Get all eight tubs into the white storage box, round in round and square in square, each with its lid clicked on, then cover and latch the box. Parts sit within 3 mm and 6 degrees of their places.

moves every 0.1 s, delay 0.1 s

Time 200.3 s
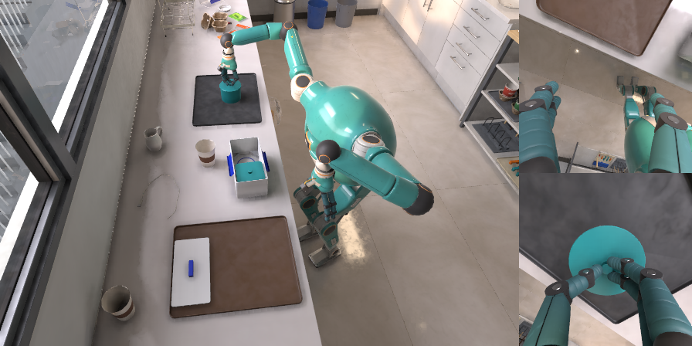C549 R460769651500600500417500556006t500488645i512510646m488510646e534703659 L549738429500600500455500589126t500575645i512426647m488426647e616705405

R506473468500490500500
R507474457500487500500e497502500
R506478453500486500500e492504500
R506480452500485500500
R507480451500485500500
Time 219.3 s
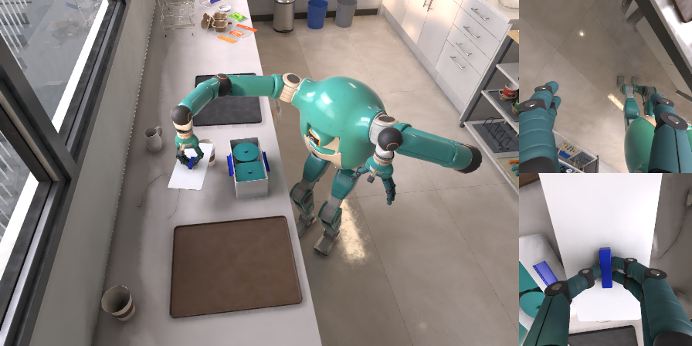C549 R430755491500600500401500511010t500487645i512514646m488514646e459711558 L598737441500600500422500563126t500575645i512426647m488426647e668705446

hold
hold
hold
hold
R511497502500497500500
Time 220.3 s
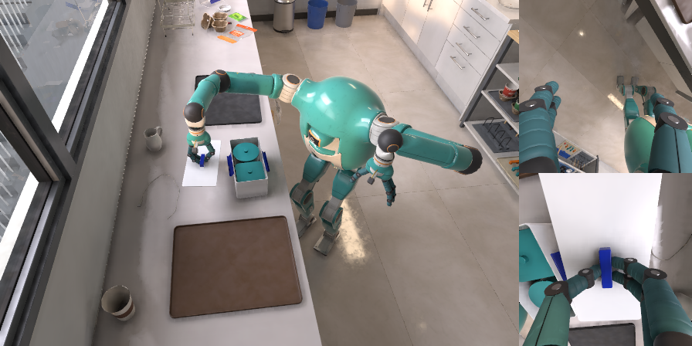C549 R444753493499600500400499500010t500487645i512514646m488514646e457710565 L598738440500600500422500563126t500575645i512426647m488426647e668705445

R541499510500490499500e499496511
R530509507501493499500e499500507
R515514503e499502504
R505515501500499499500
R501509500
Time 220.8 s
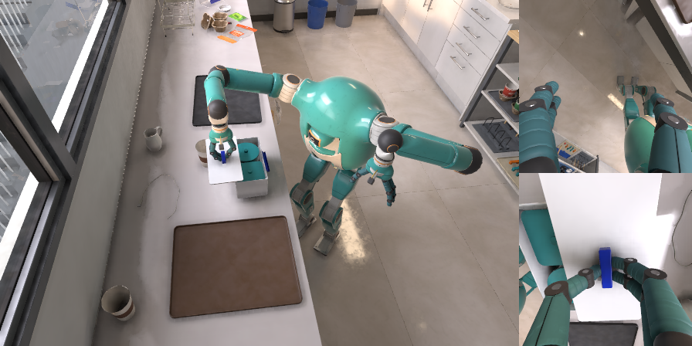C549 R462754497500600500401500485010t500487645i512514646m488514646e456709570 L598738440500600500422500563126t500575645i512426647m488426647e668705445

R500505500
hold
hold
R500500500
hold
hold
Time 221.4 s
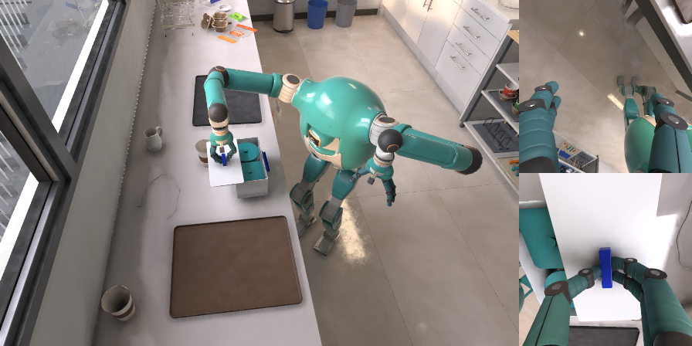C549 R462757497500600500401500485010t500487645i512514646m488514646e456710571 L598738440500600500422500563126t500575645i512426647m488426647e668705445

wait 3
R509500504500500501500
R520500509
R529500514499500502500
R535501517
R537502517499500501500
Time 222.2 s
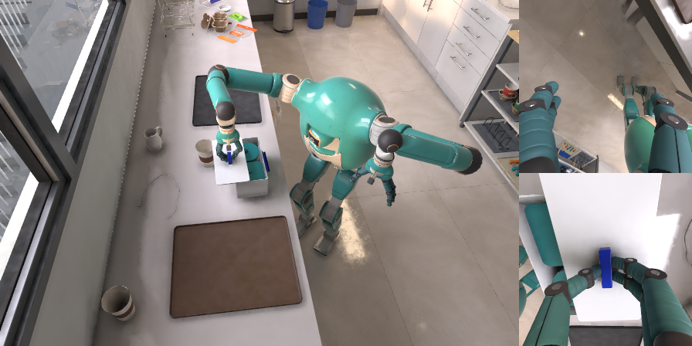C549 R470758501498600499401498485010t500487645i512514646m488514646e456709574 L598738440500600500422500563126t500575645i512426647m488426647e668705445

R534502515499501501500
R525505511
R516509507500500501500
R507510503
R502509501
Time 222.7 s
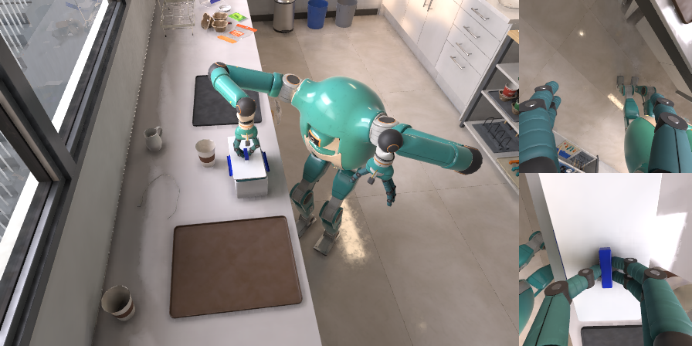C549 R485760508496600497401496485010t500487645i512514646m488514646e456709576 L598738440500600500422500563126t500575645i512426647m488426647e668705445

R500507500500500499500
R500505500
hold
hold
R500502500
R500499500
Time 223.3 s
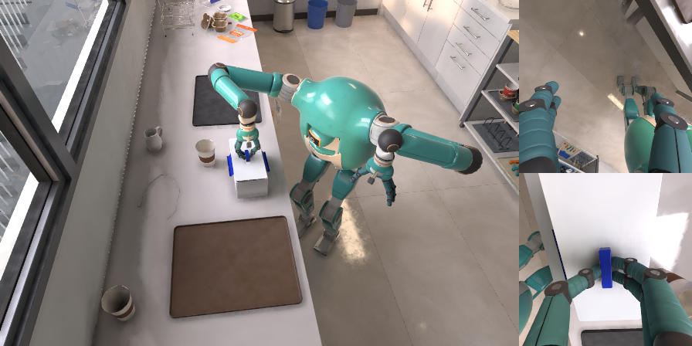C549 R486763508496600497401496485010t500487645i512514646m488515646e455710576 L598738440500600500422500563126t500575645i512426647m488426647e668705445

R500499501
R500499503
R500499504
R500499503
R501500503
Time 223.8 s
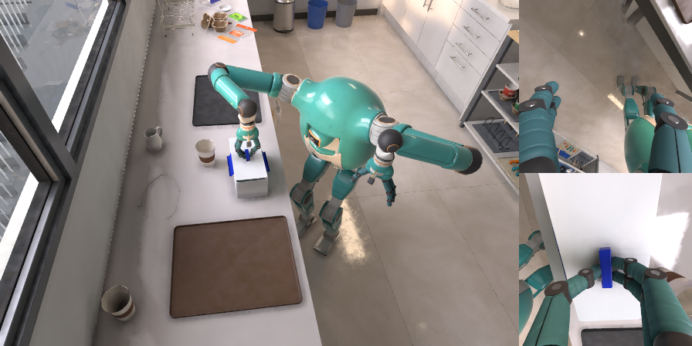C549 R486762509496600497401496485010t500487645i512514646m488515646e455709577 L598738440500600500422500563126t500575645i512426647m488426647e668705445

R503500503e501496501
R503500502t500518491m500484493
R503500502
R502502501501500499500
R501503501502500498500
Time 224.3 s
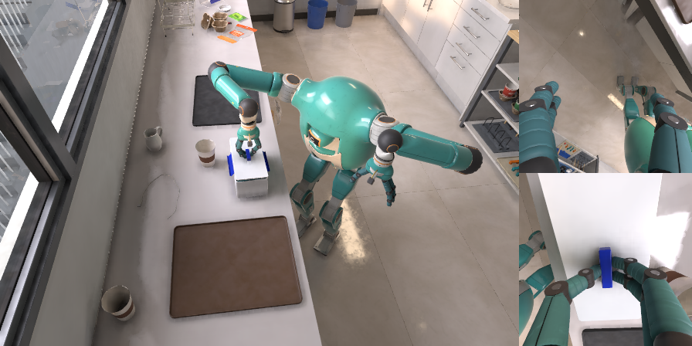C549 R487763509497600497401496486010t500487645i512514646m488515646e455709578 L598738440500600500422500563126t500575645i512426647m488426647e668705445

R501503501
R501503501502500498500
R501504501
R501504501501500498500
R501503500
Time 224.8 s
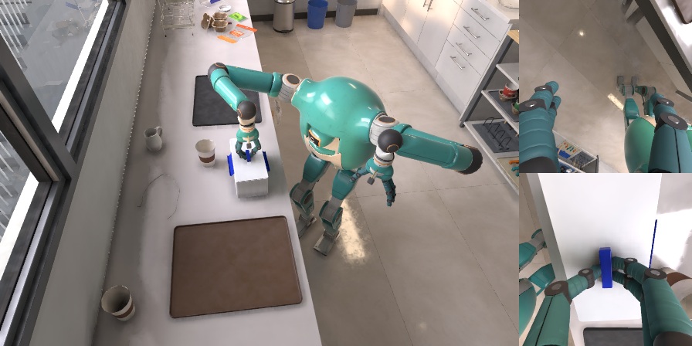C549 R487764509499600499401499486010t500487645i512514646m488515646e455709577 L598738440500600500422500563126t500575645i512426647m488426647e668705445

R501504500
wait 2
R501502500t500509496i500491497m500492497
R501501500t500499500i500499500m500499500
R501500500t500499500i500502500m500501500
R501499500t500498500i500503500m500503500
R501499500t500497500i500504500m500504500
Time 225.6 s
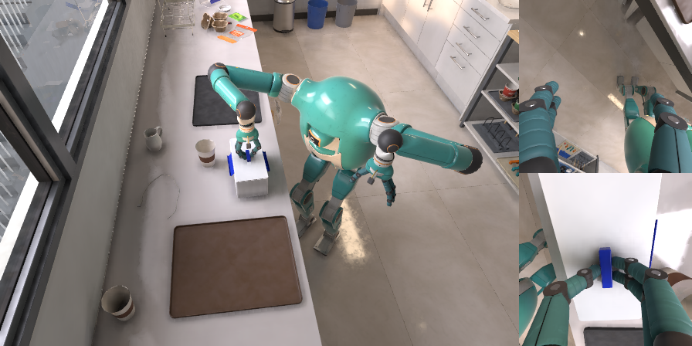C549 R487764509500600500401500486015t500485645i512517646m488517646e455710577 L598738440500600500422500563126t500575645i512426647m488426647e668705445

R500498500t500491500i500508500m500508500
R500495500t500483500i500516500m500516500
R499493500t500476500i500522500m500523500
R499492500t500473500i500526500m500527500
R500490500t500472500i500528500m500528500
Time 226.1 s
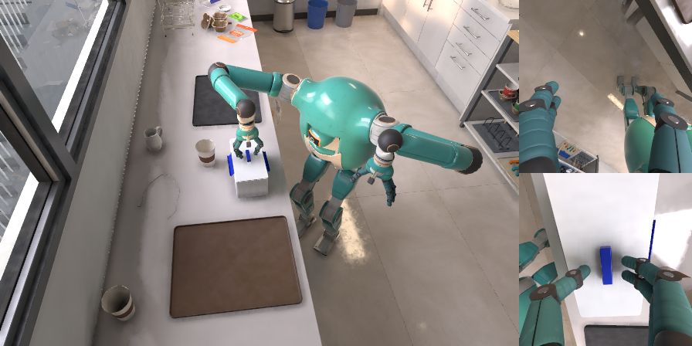C549 R487761509500600500401500485052t500465645i512534647m488535647e455709577 L598738440500600500422500563126t500575645i512426647m488426647e668705445

R500489500t500470500i500526500m500528500
R500490500t500477500i500523499m500519500
R498491500500500499500m500513500
R496492499501500497500t500494500i500508500
R492495499501500492500m500503500
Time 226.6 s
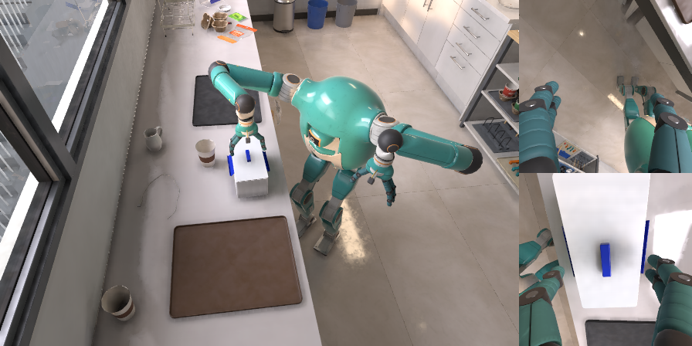C549 R486756509503600500401503486122t500430646i512569646m488569647e456707577 L598738440500600500422500563126t500575645i512426647m488426647e668705445

R490500498502499488500t500499500
R489503498502499487500
R489504497502500487500
R489504497502500487500
R489505498502500487500
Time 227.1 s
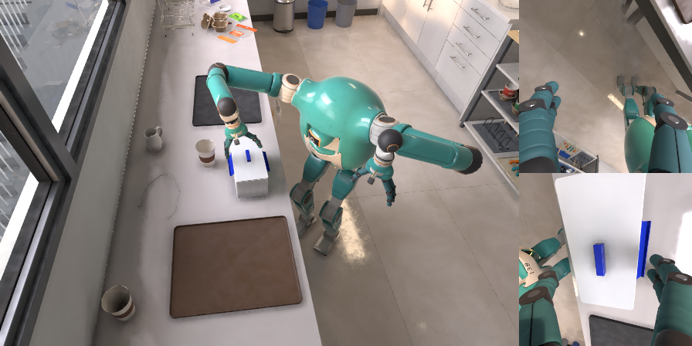C549 R481756508524597504404524486124t500429646i512570647m488570647e455711579 L598738440500600500422500563126t500575645i512426647m488426647e668705445

R489505498501500487500
R490506498501500487500
R490507498502500488500
R491508498502500489500
R492509499502500488500
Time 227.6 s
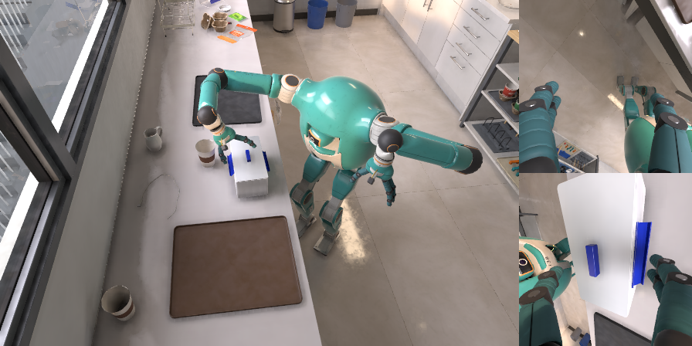C549 R476760507546588507413547487124t500429646i512570647m488570647e454716577 L598738440500600500422500563126t500575645i512426647m488426647e668705445

R493509499502499488500e499508494
R495509499501500491500
R497509499501500494500
R498507500
R499505500500500499500
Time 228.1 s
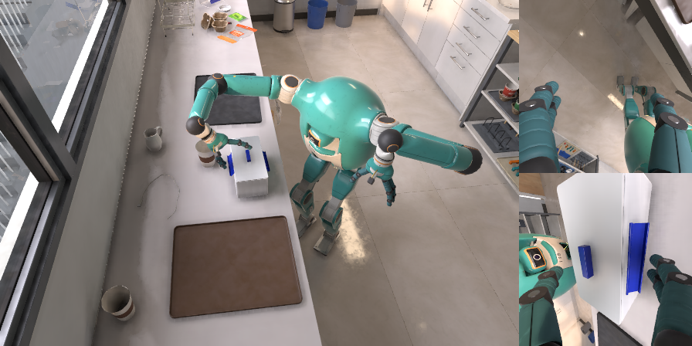C549 R474765507561579510422562488124t500429646i512570647m488570647e453721574 L598738440500600500422500563126t500575645i512426647m488426647e668705445

R500502500
hold
hold
hold
R502507500
R504514501
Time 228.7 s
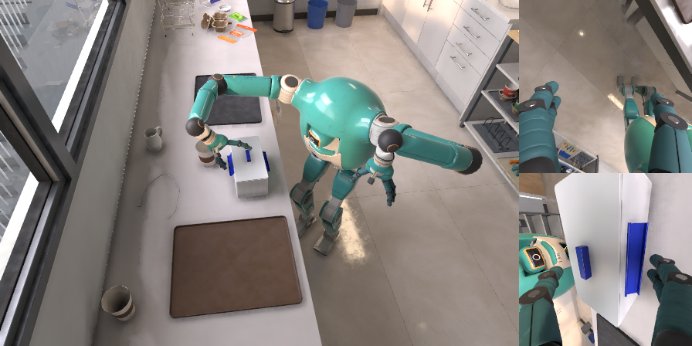C549 R474765507561579509422562488124t500429646i512570647m488570647e453721574 L598738440500600500422500563126t500575645i512426647m488426647e668705445

R506513501
R508508501
R509503501
R509500502
R506497501
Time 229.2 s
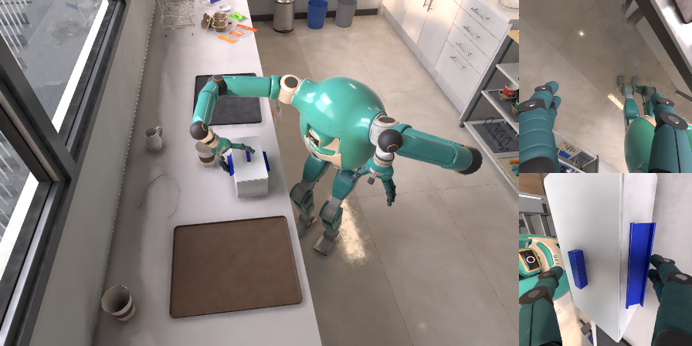C549 R478770507561579509422562488124t500429646i512570647m488570647e453723576 L598738440500600500422500563126t500575645i512426647m488426647e668705445

R504495500
R501493500i500499500
R499493500
R498494500i500497500
R498494500m500497501
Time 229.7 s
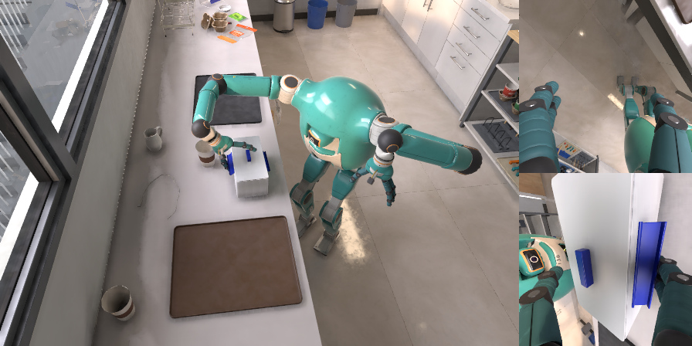C549 R478768508561579509422562488126t500429646i512572646m488572646e453722576 L598738440500600500422500563126t500575645i512426647m488426647e668705445

R498493499i500496501
R498491499m500496501
R499490500
R500488500m500496501
R502487500i500496502m500496501
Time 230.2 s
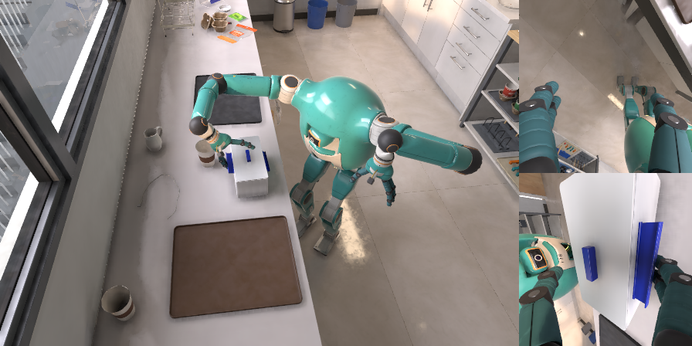C549 R477764507561579509422562488125t500429646i512571646m488571646e453721576 L598738440500600500422500563126t500575645i512426647m488426647e668705445

R504488501i500498501m500498500
R505490502i500501500m500501500
R506492501
R506495501
R505497501
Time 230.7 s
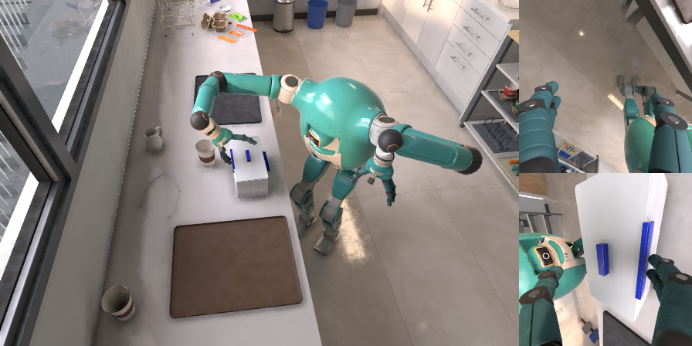C549 R479758508561579509422562488123t500429646i512569647m488569647e453719576 L598738440500600500422500563126t500575645i512426647m488426647e668705445

R503498500
R502499500
hold
Ri500497501m500497501
R501499500500500501500i500496501m500496501
R501496500499500507500
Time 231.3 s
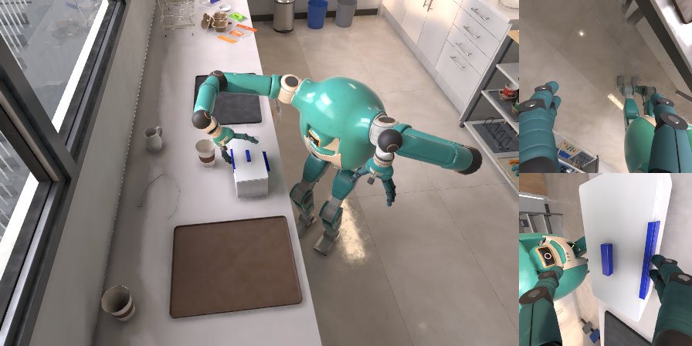C549 R480757508561579509422562488126t500429646i512572646m488572646e453719576 L598738440500600500422500563126t500575645i512426647m488426647e668705445

R501494500498500514500i500495501m500495501
R504496501498500517500e503484505
R507499501498500518500i500500501m500500501
R508501502497500518500i500502500m500502500
R508502502497500518500
